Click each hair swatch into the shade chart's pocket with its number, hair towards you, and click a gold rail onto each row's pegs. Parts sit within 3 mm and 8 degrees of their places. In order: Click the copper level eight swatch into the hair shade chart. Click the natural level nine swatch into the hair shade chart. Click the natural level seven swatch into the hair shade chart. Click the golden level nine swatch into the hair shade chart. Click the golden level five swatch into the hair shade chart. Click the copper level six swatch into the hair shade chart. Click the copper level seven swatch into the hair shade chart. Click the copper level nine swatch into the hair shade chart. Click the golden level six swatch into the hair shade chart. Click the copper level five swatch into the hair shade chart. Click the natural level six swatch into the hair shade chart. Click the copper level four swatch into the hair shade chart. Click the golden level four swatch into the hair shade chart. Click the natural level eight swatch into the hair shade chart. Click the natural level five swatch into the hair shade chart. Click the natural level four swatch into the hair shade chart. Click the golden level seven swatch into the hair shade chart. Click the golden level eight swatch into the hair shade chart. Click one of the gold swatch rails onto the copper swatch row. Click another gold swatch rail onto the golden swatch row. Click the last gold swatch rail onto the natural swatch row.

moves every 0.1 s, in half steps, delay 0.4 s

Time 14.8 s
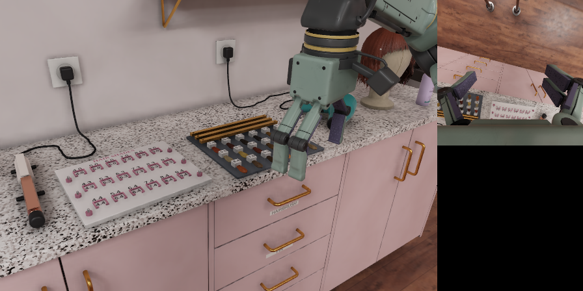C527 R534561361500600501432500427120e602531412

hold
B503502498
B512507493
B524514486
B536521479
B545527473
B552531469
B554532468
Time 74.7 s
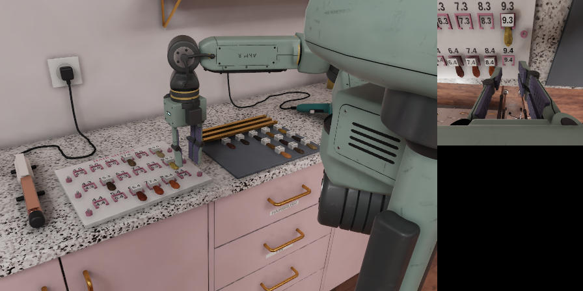C527 R485603439500600500582500557032e573545440

R593500553
R591500553500502498500
R591500553
R591502553
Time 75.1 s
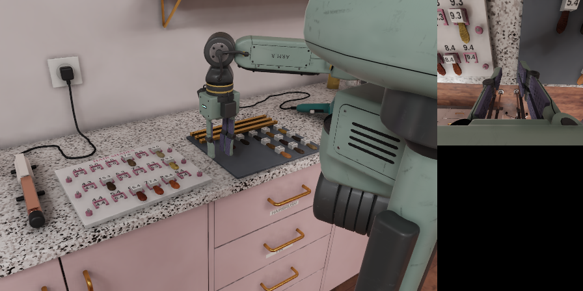C527 R504603450500600500583500555032e591549435

R591502553500502500500
R589504550
R576510543500502498500
R560518536500502498500
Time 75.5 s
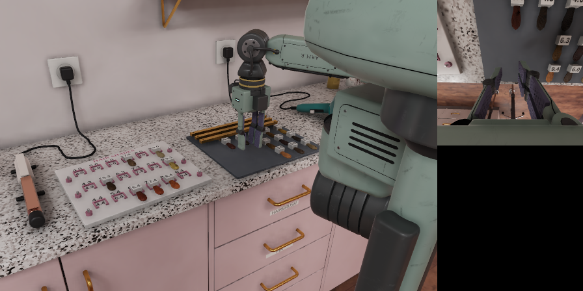C527 R524603462500600500584500555032e605552427

R536522522
R518524510
R505516503
hold
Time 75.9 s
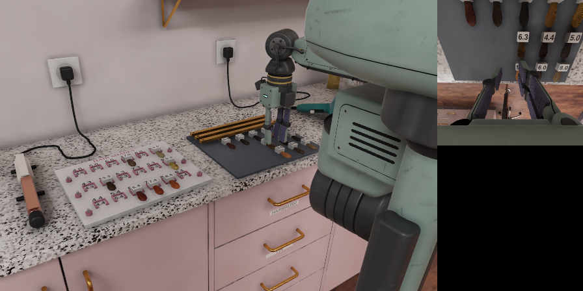C527 R541604471500600500584500554032e614555420

hold
hold
R500510500500502500500
R500520500
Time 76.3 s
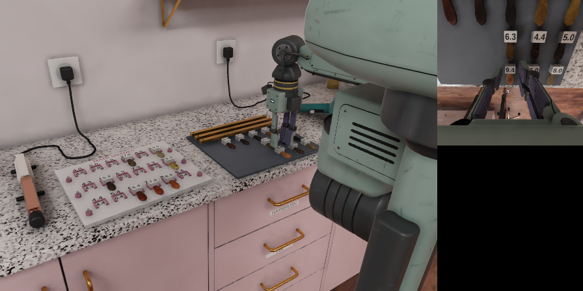C527 R545608474500600500585500553032e616557419

R500520500
R500512500
R500506500
hold
hold
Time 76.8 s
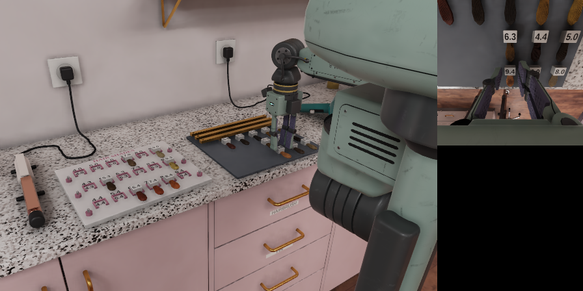C527 R545611474500600500585500552032e616558419

R500500500500500500480
hold
hold
hold
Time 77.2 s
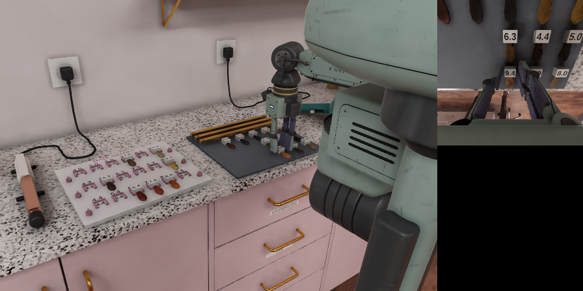C527 R545612474500600500585500552032e616559419

hold
hold
hold
hold
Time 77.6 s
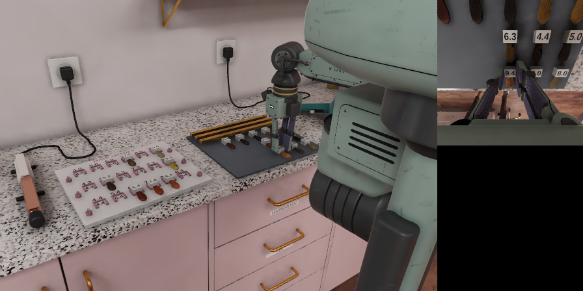C527 R545612474500600500585500552022e616559419

R500482500
R497464497
R478456489
R454458476
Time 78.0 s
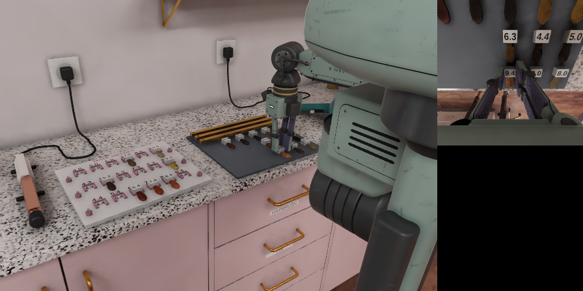C527 R545612474500600500585500552021e616559419

R427470461500498500500
R410484452e458488534
R402496450500498500500
R399498449500498502500
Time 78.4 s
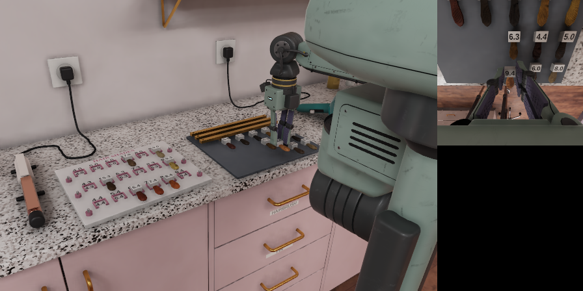C527 R542605472500600500585500552021e615556419

R401500448500496502500
R401500448
R403500448
R401500448498498500500
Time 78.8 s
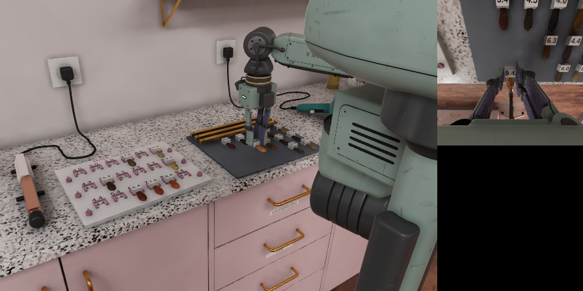C527 R523602462501600501584499554021e607552426

R400502450
R404504452500498502500
R415508457
R434512463500498502500
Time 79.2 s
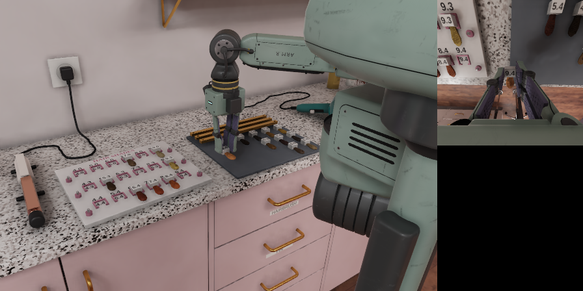C527 R502602451500600500584500555021e593548434

R462520479500498500500
R480522489
R495514497
R500506500
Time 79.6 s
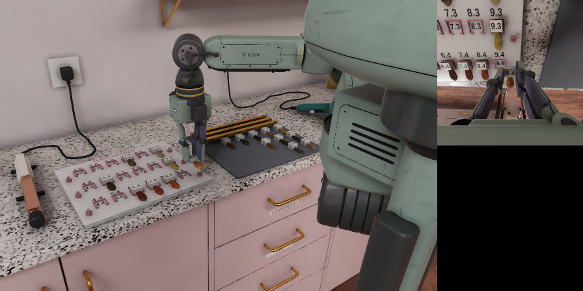C527 R483603442500600500583500556021e575546440

hold
R500500500
R500502500
R500510500500498502500
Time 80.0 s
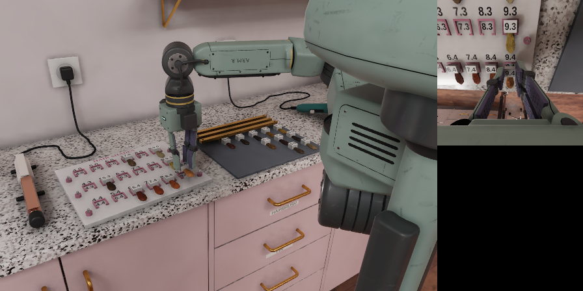C527 R479606440500600500582500557021e569547441

R502520500
R502522500
R500520500
R500522500
R500524500
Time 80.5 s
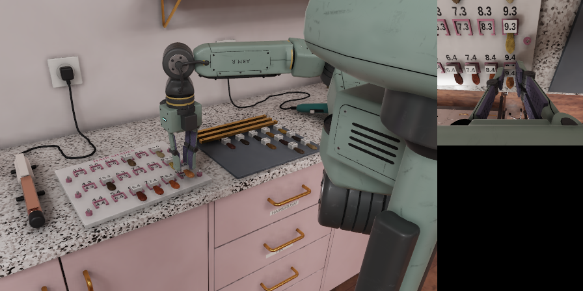C527 R479607440500600500582500557021e570547442

R500526500
R500524502
R500514502e499514504
R500504502500500500508
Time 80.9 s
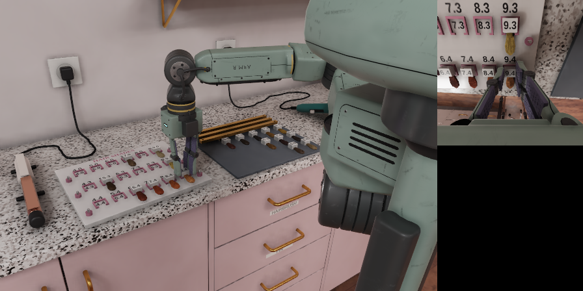C527 R480611440499600500582501557021e570549442

R500502500
R500500500
R500498502
R500496502500500500510
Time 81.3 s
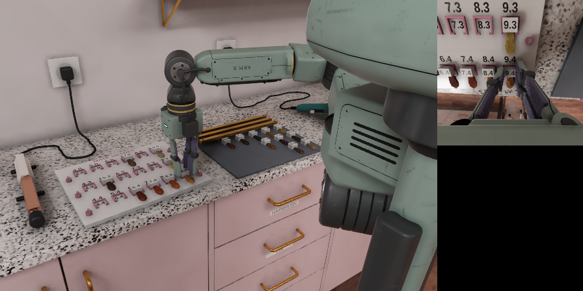C527 R480611440500600500582500557021e570550442

R500494502500500500506
hold
R500500500
hold
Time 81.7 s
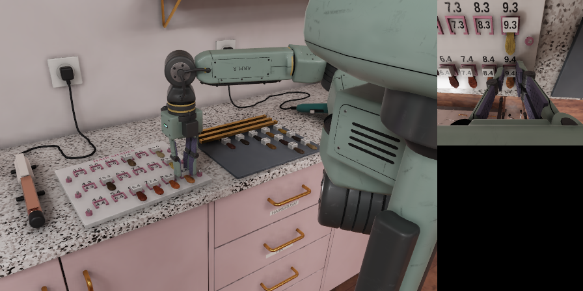C527 R480611440499600500582501558022e570550442

hold
hold
R500484500
R505468503500500500504
R524464520
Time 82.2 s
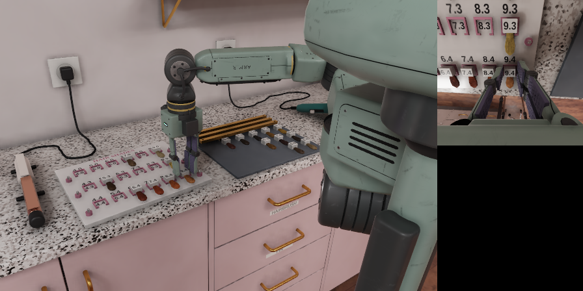C527 R480610440499600500582501558028e570550442

R547472539500502500500
R567484558
R578494566500502500500
R585498572
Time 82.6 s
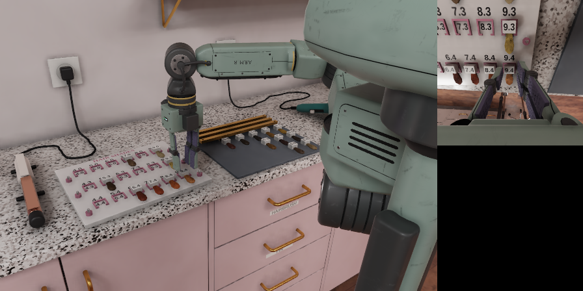C527 R480606440499600500582501558030e571548442

R585500570500502498500
R583500569
R583500569500502500500
R585500572
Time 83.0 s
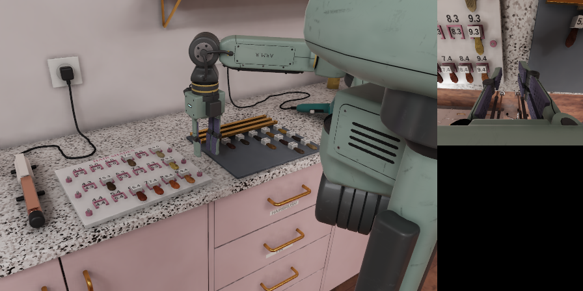C527 R495603453499600500583501556032e582548438

R585502570500502498500
R585504570500502498500
R583504569
R571510559502502500500
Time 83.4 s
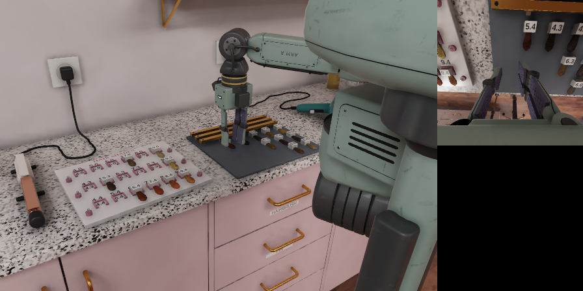C527 R513603467499600500583501555032e595551433

R555516547
R534522530500502498500
R517522514500502498500
R503516503
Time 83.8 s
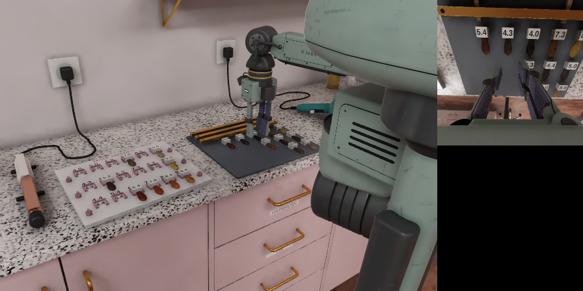C527 R530603482499600499584501554032e602553429

hold
R498500500
hold
R500502500
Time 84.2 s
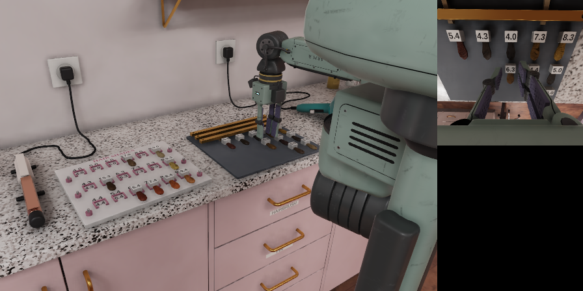C527 R537608487500600500585501553032e605556428

R500510500
R500518500500502500500
R500518500
R500514500
hold
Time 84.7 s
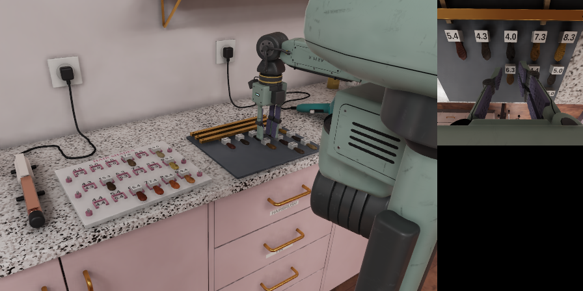C527 R537608487500600500585500553032e605556428

hold
R500500500500500500480
hold
hold
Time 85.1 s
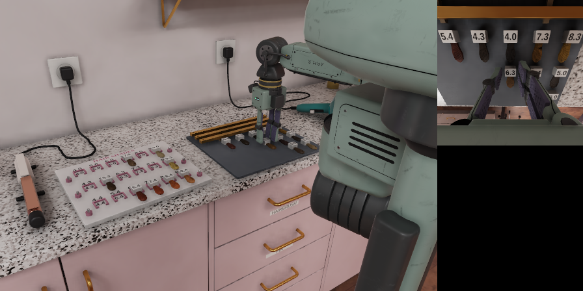C527 R537611487500600500585500553032e605557428

hold
hold
hold
hold
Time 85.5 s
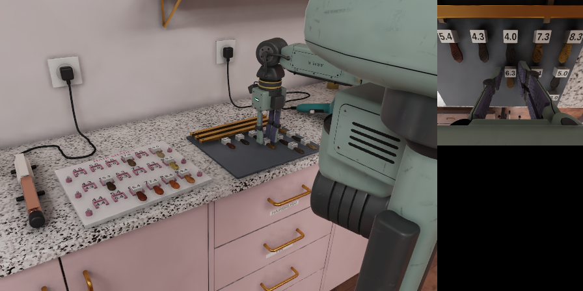C527 R537612487500600500585500553028e605558428

hold
hold
hold
R500482500
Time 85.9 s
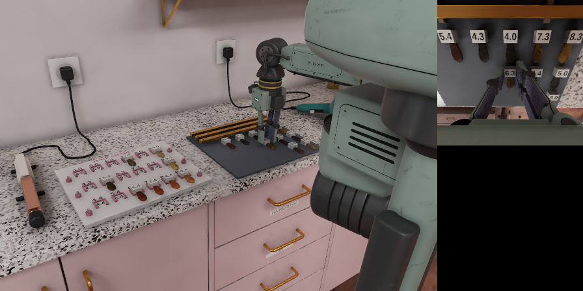C527 R537612487500600500585500553022e605558428

R496466499e496492501
R478458489
R456460476
R430470462
R414484454500498500500
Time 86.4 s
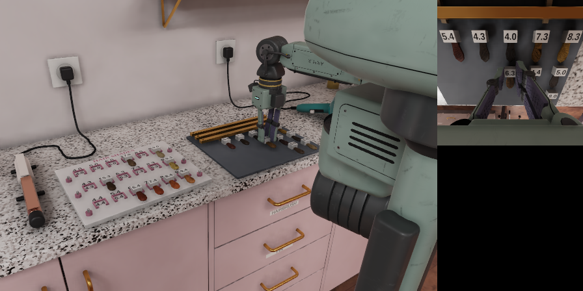C527 R537609487500600500585500553021e605557428

R404496450
R401498448500498500500
R403500448
R403500448500498500500
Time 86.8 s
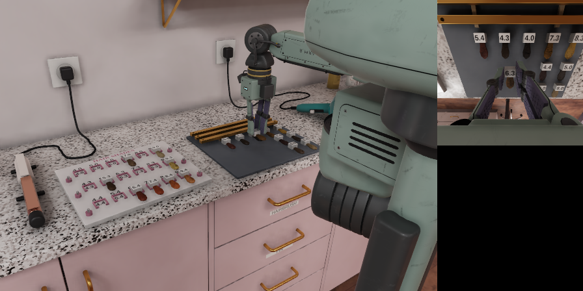C527 R528602482500600500585500552021e601553430

R403500448
R401500448
R404500450500498502500
R404500450
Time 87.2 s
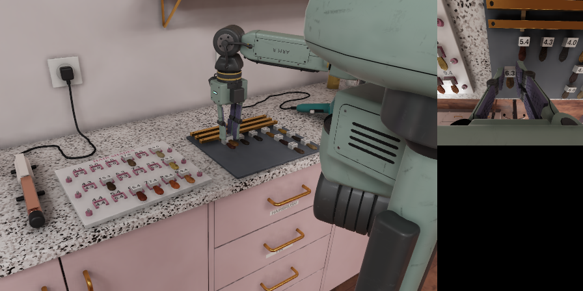C527 R506602471500600500584499554021e590551436

R404500450500498500500
R403500448
R403500448
R404500450500498502500
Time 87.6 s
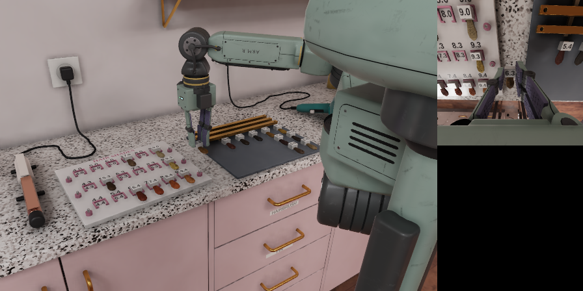C527 R485602460500600500584500555021e575548441

R404502450e412508501
R405504448
R418510455502498500500
R438514466
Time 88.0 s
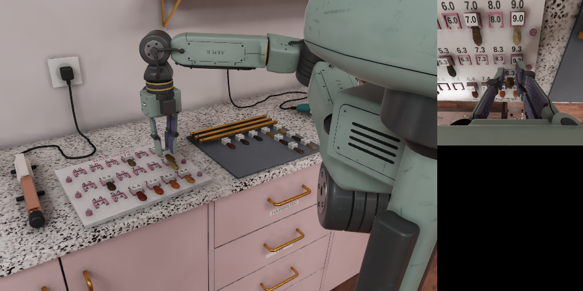C527 R465602449501600500583499555021e556547443

R462518479
R483520492
R494516499
hold
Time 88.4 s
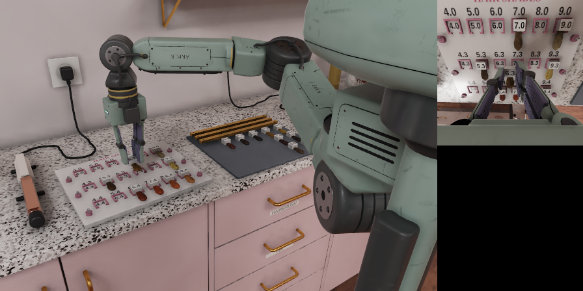C527 R446603440501600500582499557021e538548442

hold
hold
hold
R502508500498498500500
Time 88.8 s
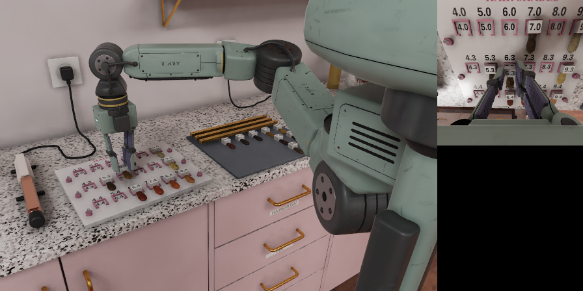C527 R442607438500600501582499557021e532549442

R502516498498496502500
R500522500
R500520500
R500520500
R500522500
R500524500
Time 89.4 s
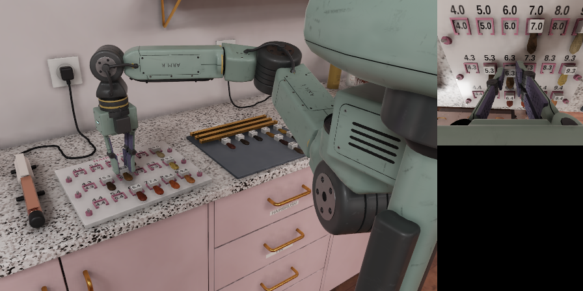C527 R443608438500600500582500558021e533551442

hold
R500512500
R500502500500500498508
R500500500
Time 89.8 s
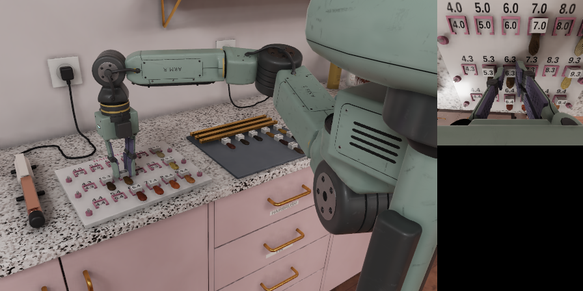C527 R443611438499600500581501558021e533552443

R500498500
R500496500
R500494500500500500510
R500494500500500500506
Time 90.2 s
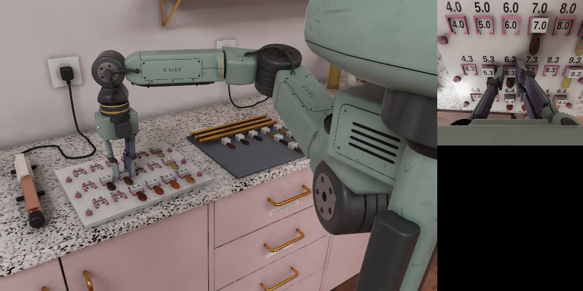C527 R443611438500600500581500558022e533552443

hold
hold
hold
hold
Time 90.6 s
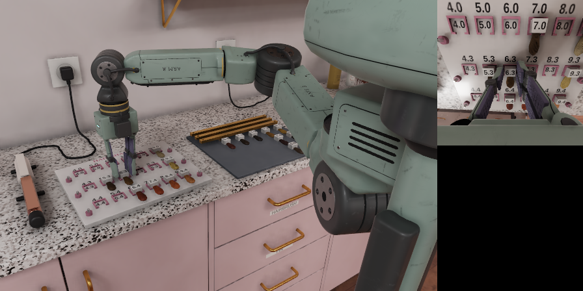C527 R443610438500600500581500558029e533551442

R502484500
R505468505500500500504
R522464519
R546474535
R565486549498502500500
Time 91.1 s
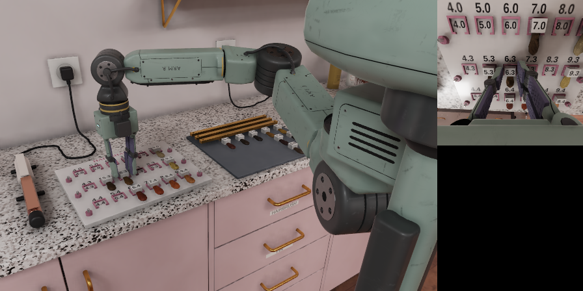C527 R443610438500600500581500558028e533551442

R577492560
R582498563500502500500
R584500565
R582500563500502500500
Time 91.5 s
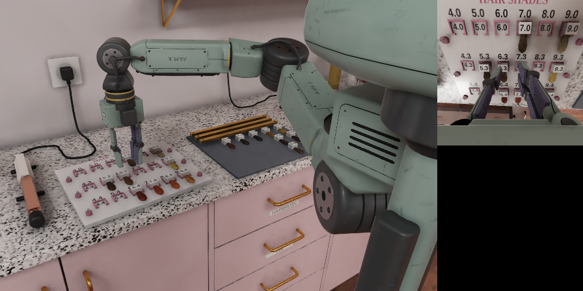C527 R446604440500600500581500558032e538548443

R582500565
R582500563500502498500
R584500564500502498500
R582500563500502500500
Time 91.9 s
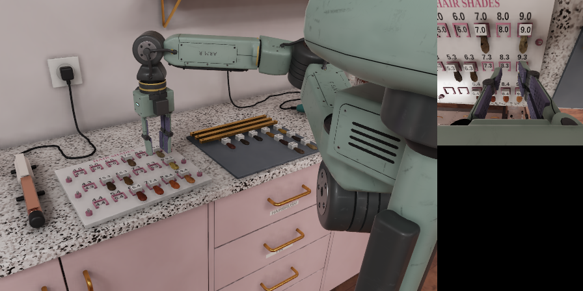C527 R464603454499600500582501557032e554548444

R582500565500502500500e555514492
R584502565
R581506561500502498500
R570512552
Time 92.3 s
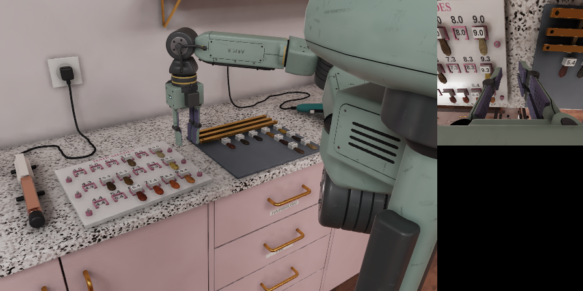C527 R482603467500600500583500556032e568549443

R556518543500502500500
R533522526500502500500
R516522512
R503514505
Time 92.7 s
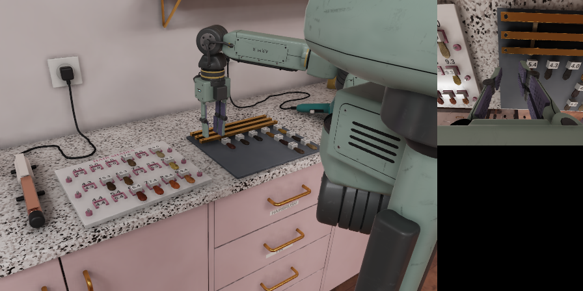C527 R499603481499600500584501555032e579552440

R500506502
hold
hold
R500510498500502500500
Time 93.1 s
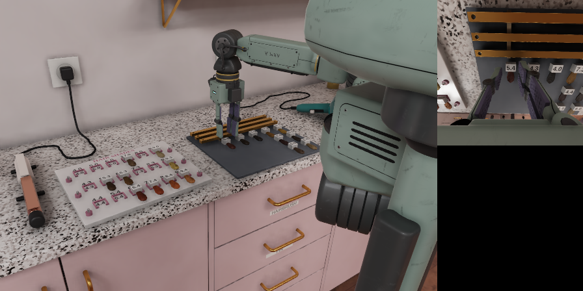C527 R507607487499600499584501554032e584554440

R500520498502504498500
R500520500
R500512500
hold
